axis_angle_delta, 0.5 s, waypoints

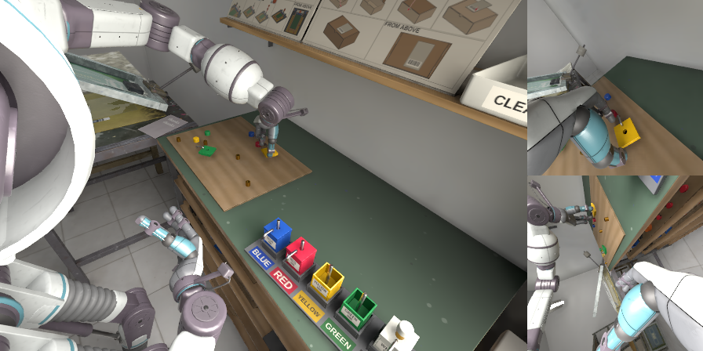R 224 25 907, -29 82 50, 51 57 -64, 119, tips 21 -14 152, 30 130 154, 6 130 155. L 676 245 826, 0 0 -100, -21 -98 0, 39, tips 21 -17 153, 22 -98 155, 9 -54 93. Base. Camera 171 -463 1395, 45 63 -63, 83 -56 3

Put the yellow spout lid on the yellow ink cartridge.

right position: 0.0 0.0 0.0; thumb: 0.0 0.0 0.0; index: 0.0 0.0 0.0; middle: 0.0 0.0 0.0
left position: 0.0 0.1 -1.7; rotation: 0.01 -0.86 0.52 0.1; gripper: 3.9; thumb: 0.0 0.0 0.0; index: 0.0 0.0 0.0; middle: -0.1 0.0 0.0
base: 0.0 0.0 0.0
